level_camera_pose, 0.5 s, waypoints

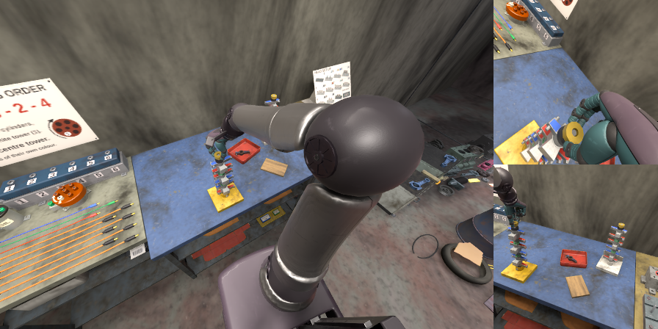R -109 484 480, 0 100 -1, -77 1 64, 25, tips 15 26 124, 23 66 125, 6 67 125, -10 42 57, -22 41 51. Base. Head -19 48. Camera 1638, 0 75 67, 100 0 0
R473621370500600499423501564025t500500500i500500500m500500500r500500500l500500500 B500500500 E500500

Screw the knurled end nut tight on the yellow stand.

R473621370500600500475500597011t502520494i499490497m499490496r499500500
